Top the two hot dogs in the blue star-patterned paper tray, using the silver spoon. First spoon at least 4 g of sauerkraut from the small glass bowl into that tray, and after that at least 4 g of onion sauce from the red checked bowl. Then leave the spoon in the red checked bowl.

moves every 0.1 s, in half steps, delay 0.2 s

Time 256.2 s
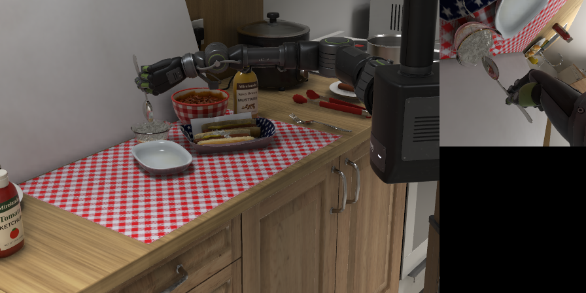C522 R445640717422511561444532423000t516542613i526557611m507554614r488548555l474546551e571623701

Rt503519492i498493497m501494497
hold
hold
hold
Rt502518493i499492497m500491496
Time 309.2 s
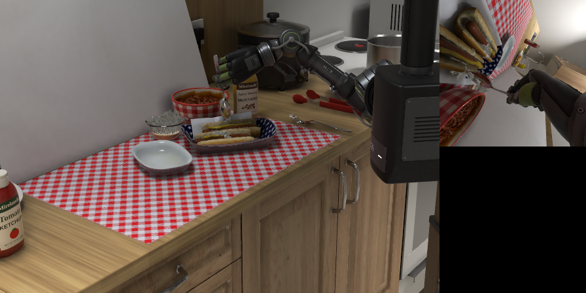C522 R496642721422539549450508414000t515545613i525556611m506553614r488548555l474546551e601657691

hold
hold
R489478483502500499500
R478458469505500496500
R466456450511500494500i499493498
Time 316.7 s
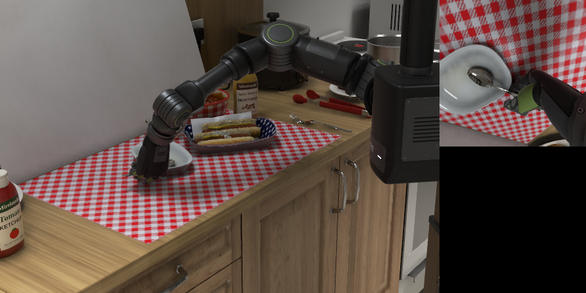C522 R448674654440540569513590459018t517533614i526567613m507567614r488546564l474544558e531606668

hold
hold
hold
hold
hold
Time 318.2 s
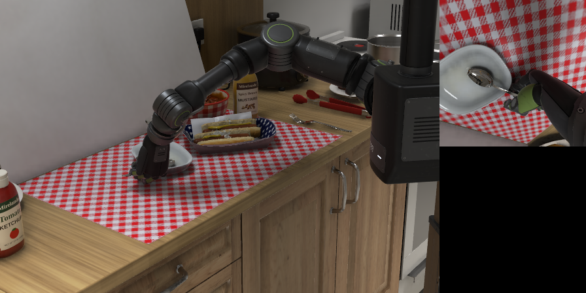C522 R448674654440540569513590459018t517533614i526567613m507567614r488546564l474544558e531606668

hold
hold
hold
hold
hold
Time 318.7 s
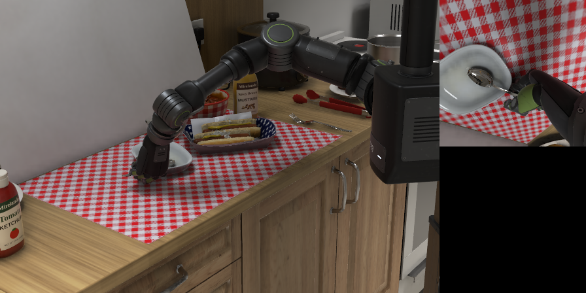C522 R448674654440540569513590459018t517533614i526567613m507567614r488547564l474544558e531606668

hold
hold
hold
hold
hold
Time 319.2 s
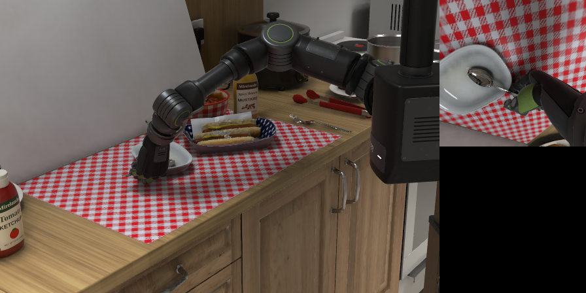C522 R448674654440540569513590459018t517533614i526567613m507567614r488546564l474544558e531606668

hold
hold
R504496495504490502500
R503498490507480502500
R503498490508476504500
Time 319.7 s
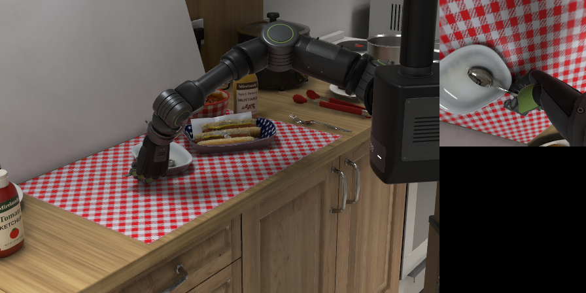C522 R448674654439540569513591460018t517533614i526567613m507567614r488546564l474544558e531606668

R503498490510476503500
R503498490510476503500
R503498490508474501500
R503498490507474502500
R503498490507476502500
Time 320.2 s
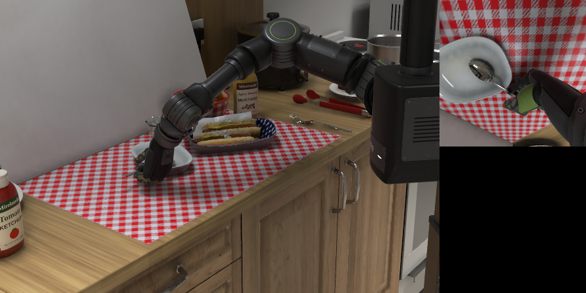C522 R448674651425533557519594470018t517533614i526567613m507567614r488546564l474544558e533605670

R502498493
R502498496503494500500
hold
hold
hold
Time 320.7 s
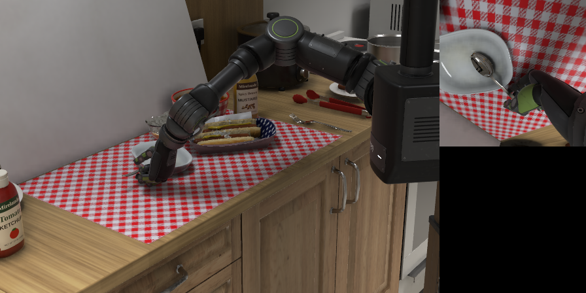C522 R448674650417530548522595477018t517533614i526567613m507567614r488547564l474544558e535605672

hold
Rt500505499i500497499m500497500
Rt500506499i500496499m500495500
Rt500506500i500498500
Ri500501500m500495500
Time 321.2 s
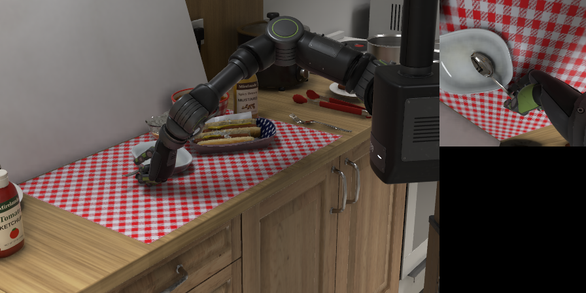C522 R448674650417530548521595477015t517535613i526565613m507566614r488547564l474544558e535605672

Rt500504500i500501500m500495500
Rt500505500i500498500m500495500
Rt500505500i500501501m500495500
Rt500504499m500495499
Rt500500499i500496499m500500499
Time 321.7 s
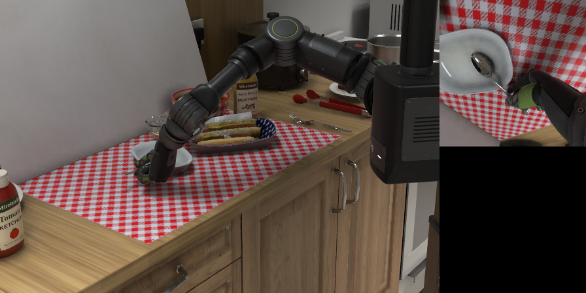C522 R448674650417530548522595477005t516541614i526564613m507559615r488547564l474544558e535605672

Ri500495499m500500499
Ri500495499
Ri500498499
Rt500504499i500499500m500498499r500500499
Rt501509497i500497499m500496498r500500497l501500498
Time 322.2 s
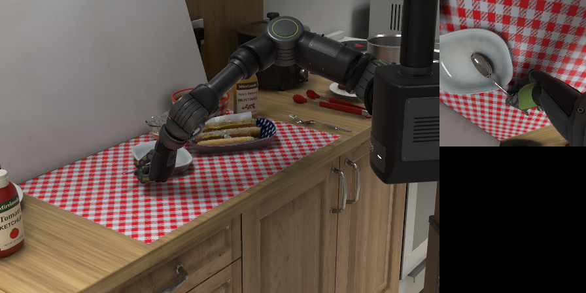C522 R448674650417530548522595477002t516541613i525558612m507559614r488547564l474544558e535605672

hold
hold
Rm499496499r500500498l500500498
Rr500500498l500500498
Ri499497499r500500498
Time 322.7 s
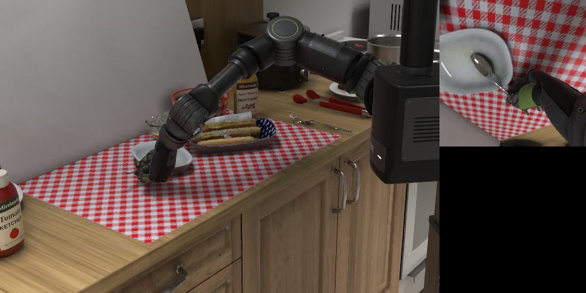C522 R448674650417530548521595477000t516543613i526558612m507558614r488547561l475544556e535605672

hold
Rt501507498r500500498l500500498
hold
hold
Rr500500498l500500498
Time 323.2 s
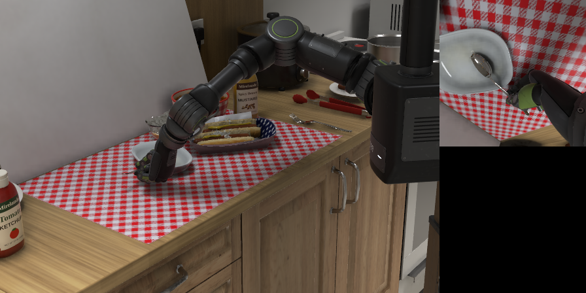C522 R448674650417530548522595477000t516542613i526558611m506558614r488547558l474544553e535605672

hold
hold
hold
Rr499501499l500501500
hold
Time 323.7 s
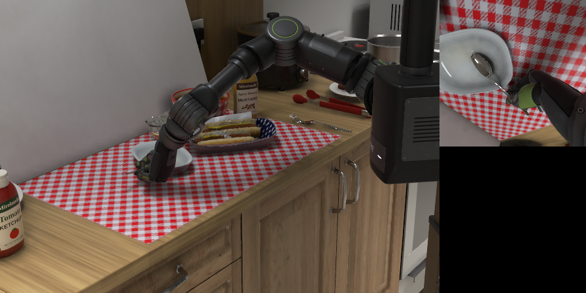C522 R448674650417530548522595477000t516542613i526558612m506558614r488547556l474544551e535605672

hold
hold
hold
hold
hold
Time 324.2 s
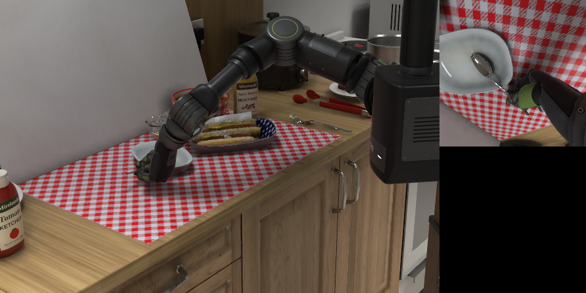C522 R448674650417530548522595477000t516542613i526558612m507558614r487547555l474545551e535605672

hold
hold
hold
hold
hold
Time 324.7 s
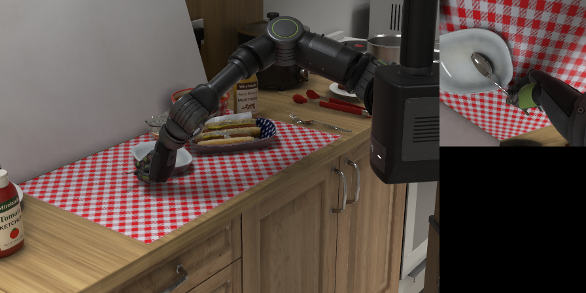C522 R448674650417530548522595477000t516542613i526558612m507558614r487547555l474545551e535605672

hold
hold
hold
hold
hold
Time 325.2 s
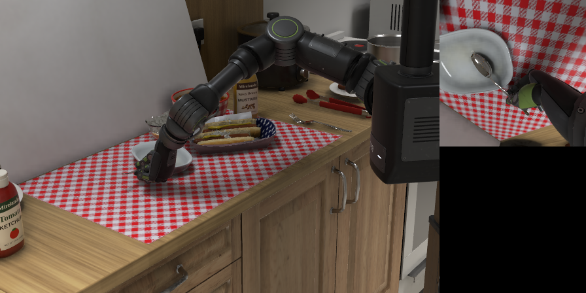C522 R448674650417530548522595477000t516542613i526558612m506558614r487547555l474545551e535605672

hold
hold
hold
hold
hold
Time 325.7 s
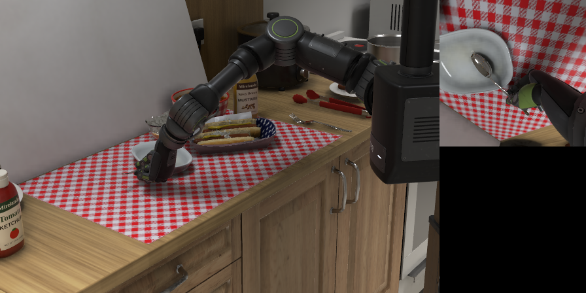C522 R448674650417530548522595477000t516542613i526558612m506558614r487547555l474545551e535605672

hold
hold
hold
hold
hold
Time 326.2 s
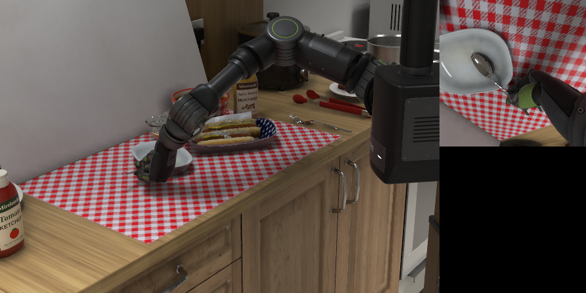C522 R448674650417530548522595477000t516542613i526558612m506558614r487547555l474545551e535605672

hold
hold
hold
hold
R502496499
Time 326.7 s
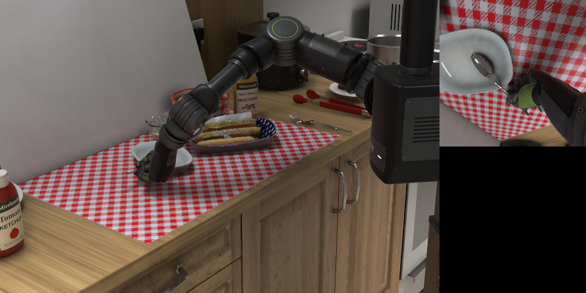C522 R448674650417530548522595477000t516542613i526558612m506558614r487547555l474545551e535605672

R497484502498506501500t503513495i499494498m499492496l500500501
R492468506497512502500t504522489i498490496m499488493r500500501
R492456509495512504500t505525487i498488496m499487493
R495448516494508505500r500501500
R496432534487506513500t504522489i497488495m499491495l500500499
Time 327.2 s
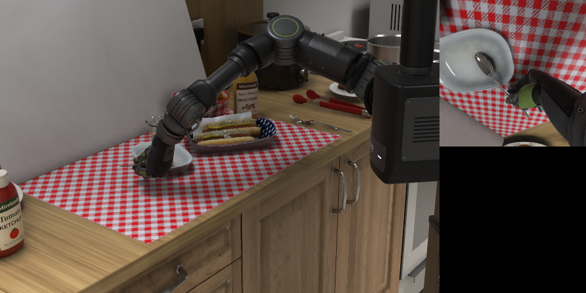C522 R447670651420530551519595474000t517544612i526558612m506556613r487547556l474545552e535604672

R496418554482508519500t503522489m499492496
R497416571478508524500t503523489r500500499
R498422580477508526500
R501438586475508527500t504521489i499487495m500491496
R502450587475506527500
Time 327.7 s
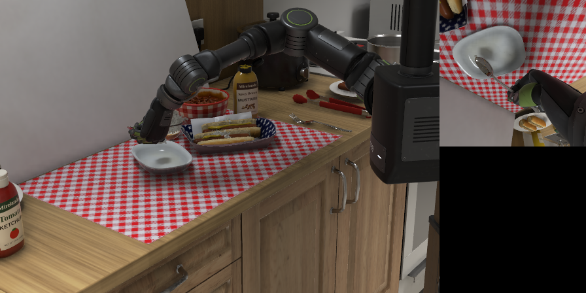C522 R445652664419526552504591460000t516549611i523557611m505553612r488548555l474545551e543601682

R505460592474506525500
R509466594474506525500
R510470598471506525500t504521489
R512472600471506525500
R511472603471504525500
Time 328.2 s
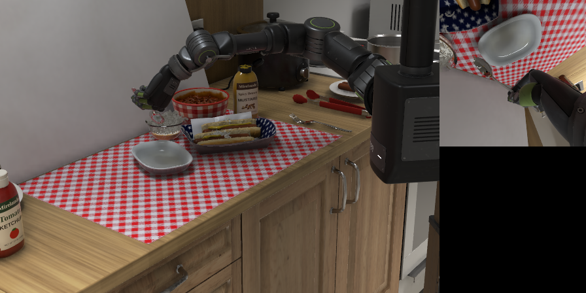C522 R446641687417520551482578440000t516549611i522558611m504552612r488548555l474545551e559609696

R512476604470504523500
R514478606472504522500t504521489
R514480600473504521500
R510486565483502513500
Rt503521489
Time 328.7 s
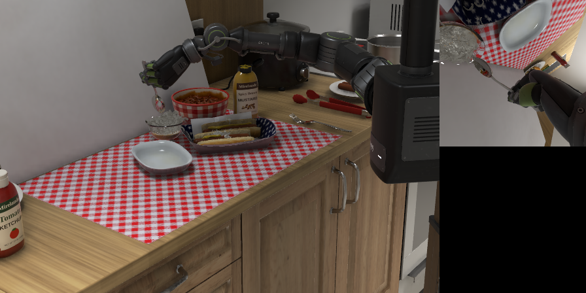C522 R449635714415516550466554423000t515549611i522558611m504552612r488548555l474545551e570619701

hold
hold
R500498497500502500500
hold
hold
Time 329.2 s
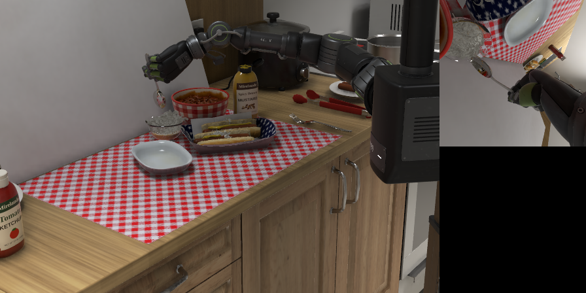C522 R450634720414516549463548420000t515549611i521558611m504552612r488548555l474545551e571620701

hold
R502498496
Rt502520489
hold
hold
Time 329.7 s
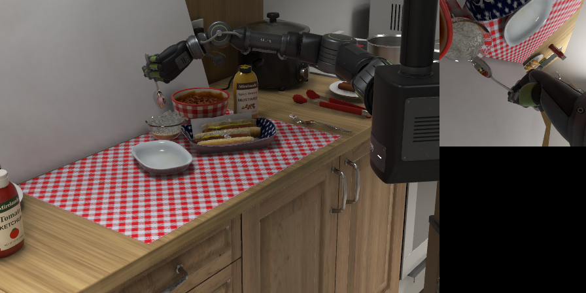C522 R450634720415516550463548420000t515549611i521558611m504552612r488548555l474545551e571620701

hold
hold
hold
hold
hold
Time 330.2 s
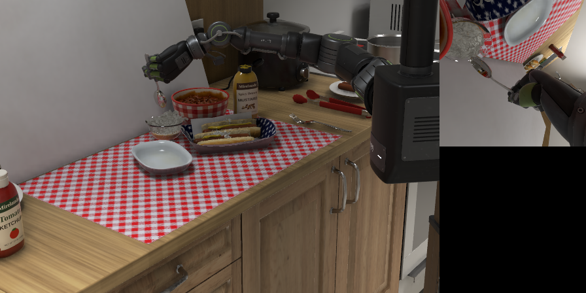C522 R450634720415516550463548420000t515549611i521557611m504552612r488548555l474545551e571620701

hold
hold
Rt502520490
hold
hold
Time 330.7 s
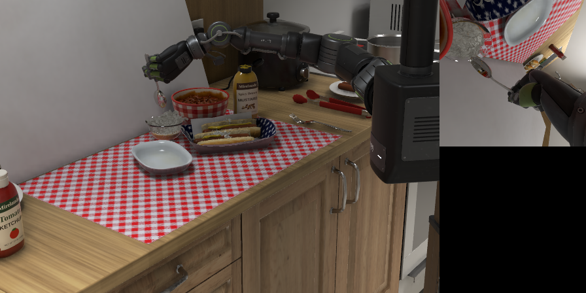C522 R450634720415516550463548420000t515549611i521557611m504552612r488548555l474545551e571620701

Rt501521489
hold
hold
hold
hold
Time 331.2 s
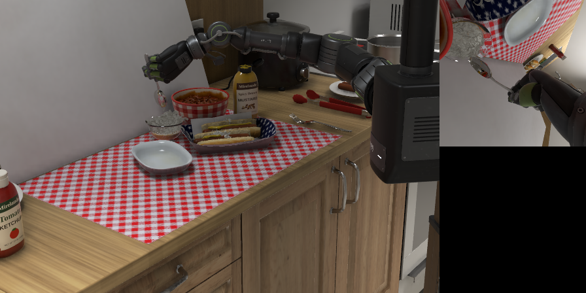C522 R450634720415516550463548420000t514549611i521557611m504552612r488548555l474545551e571620701

hold
hold
hold
hold
hold
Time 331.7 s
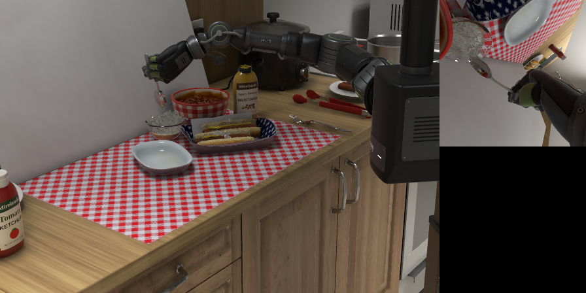C522 R450634720415516550463548420000t514549611i521557611m504552612r488548555l474545551e571620701

hold
hold
Rt501520489
hold
hold
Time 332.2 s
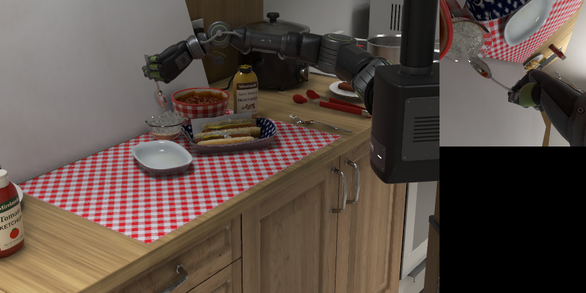C522 R450634720415516550463548420000t514549611i521557611m504552612r488548555l474545551e571620701

hold
Rt500520490
hold
hold
hold
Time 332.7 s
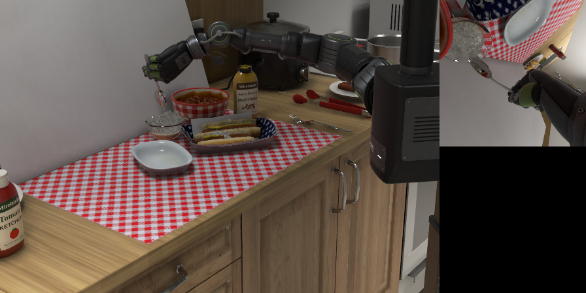C522 R450634720415516550463548420000t514549611i521557611m504552612r488548555l474545551e571620701

Rt500520489
hold
hold
hold
hold
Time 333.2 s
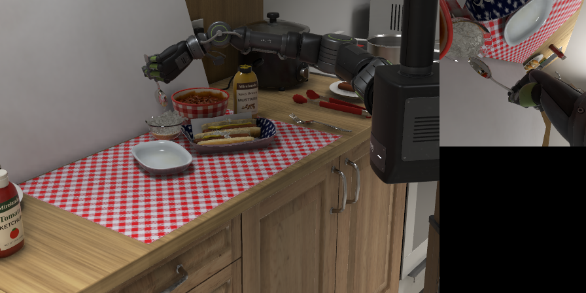C522 R450634720415516550463548420000t514549611i521557611m504552612r488548555l474545551e571620701

hold
hold
hold
hold
hold
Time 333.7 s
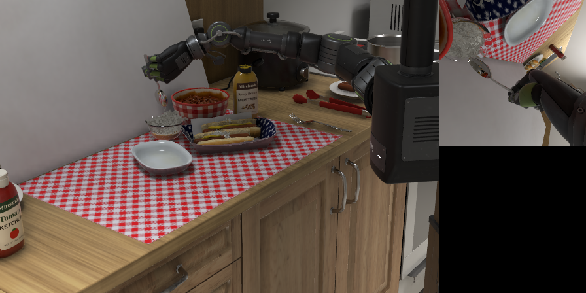C522 R450634720415516550463548420000t514549611i521557611m504552612r488548555l474545551e571620701

hold
hold
hold
hold
hold
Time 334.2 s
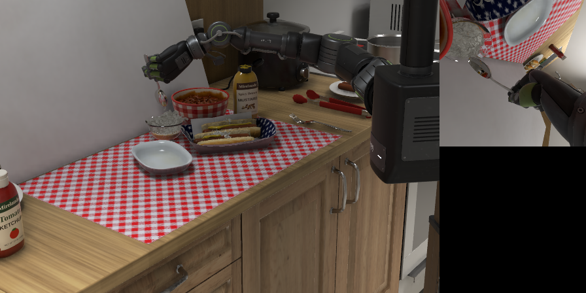C522 R450634720415516550463548420000t514549611i521557611m504552612r488548555l474545551e571620701

Rt499520490
hold
hold
hold
hold
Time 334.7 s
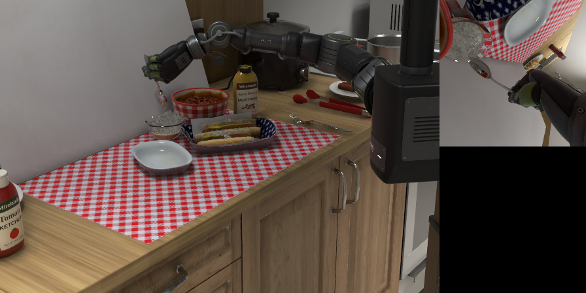C522 R450634720415516550463548420000t514549611i521557611m504553613r488548555l474545551e571620701

Ri501486495
hold
hold
Rt500521489
Ri502485494
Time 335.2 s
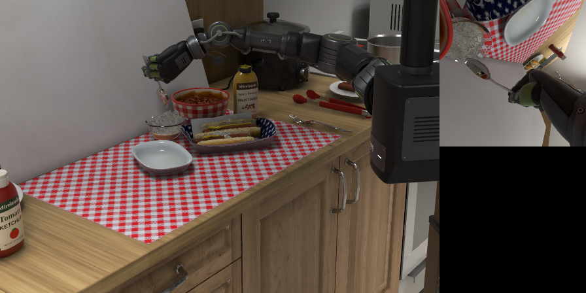C522 R450634720415516550463548420000t513549611i520557611m504553613r488548555l474545551e571620701

hold
Ri501487495
Ri500491496
Rt501521489
Ri501489496
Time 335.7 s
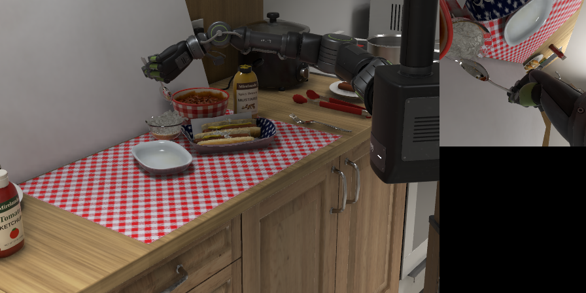C522 R450634720415516550463548420000t513548611i523556611m504553613r488548555l474545551e571620701

Ri499492497
Rt501522489i498493498m501490495
Rt502522488i498495498m501489494
Ri498493498
Rt501521489i498491497m499487493
